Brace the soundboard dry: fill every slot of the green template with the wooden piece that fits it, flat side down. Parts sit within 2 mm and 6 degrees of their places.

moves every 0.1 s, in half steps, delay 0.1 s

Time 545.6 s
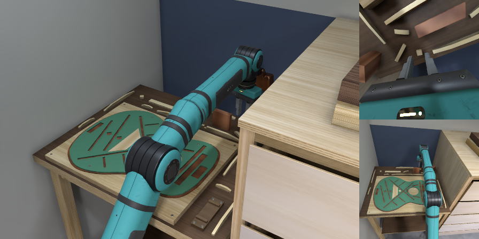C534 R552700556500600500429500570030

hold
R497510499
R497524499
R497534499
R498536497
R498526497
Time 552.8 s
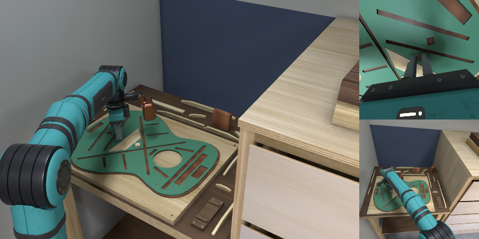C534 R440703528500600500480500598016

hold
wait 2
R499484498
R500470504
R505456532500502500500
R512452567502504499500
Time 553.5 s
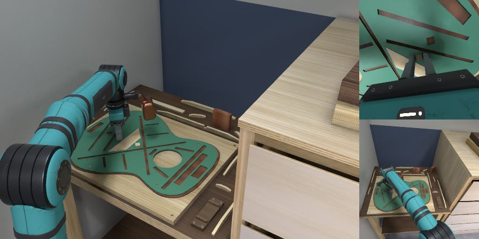C534 R440702528500600500480500598023

R520466604503506501500
R522480629504508500504
R525492641505508501500
R526496647507510500500
R526498647507510500500
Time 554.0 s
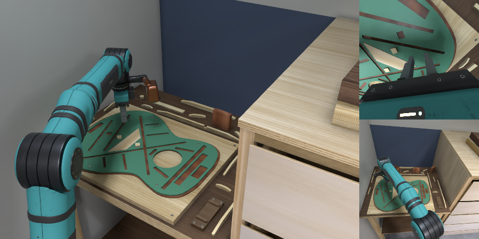C534 R443695549500600502484498599027

R526500647507510500500
R526500647507510500500
R526500647507510500500
R528500646507510500500
R526504643507508500500
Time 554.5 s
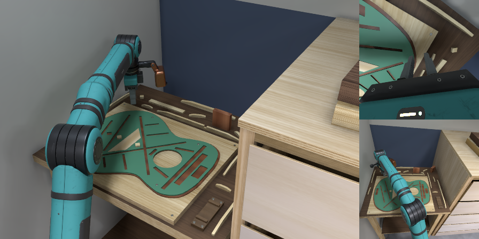C534 R448695580500600506491494599027

R524512627505508501500
R521522606505506501500
R515528570
R509526539
R504516514
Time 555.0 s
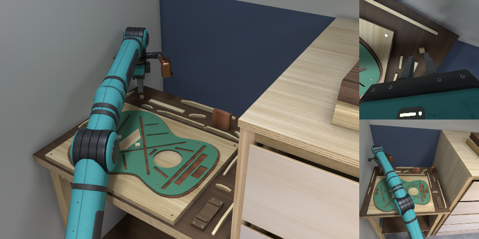C534 R453698606500600509496491599027

hold
hold
hold
R501512497
R501526497
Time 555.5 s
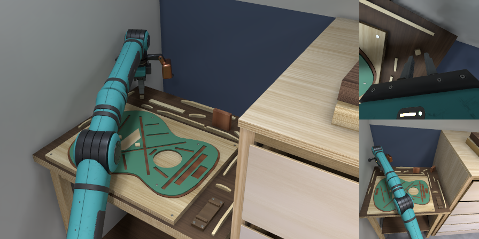C534 R453701608500599510496490599027

R501536497
R501534497
R501526497
R501518497
R501510497
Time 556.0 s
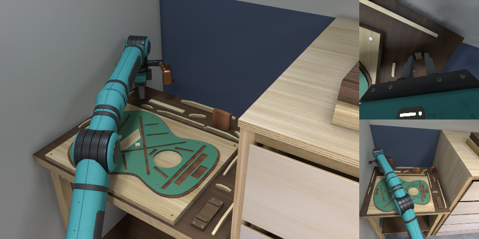C534 R453708608500599510496490599027

hold
hold
hold
R501498497500500500485
hold
hold
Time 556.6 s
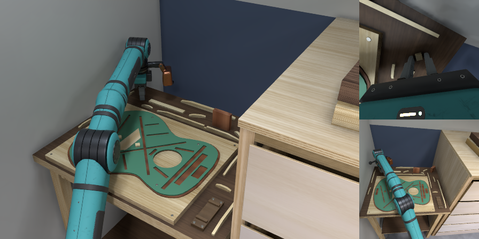C534 R453709608500599510496490599026

hold
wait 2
R500482496
R497464488
R487442459
R476430424500496500500
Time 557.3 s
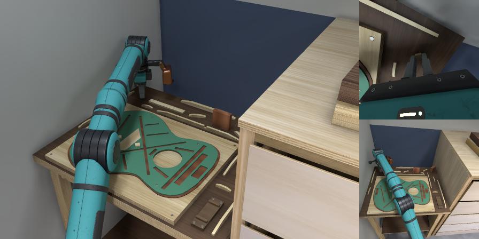C534 R453706607500599510496490599016

R465432389500494500500
R460444364500490500500
R454466351500490500500
R452482343500490500500
R450490339498490501500
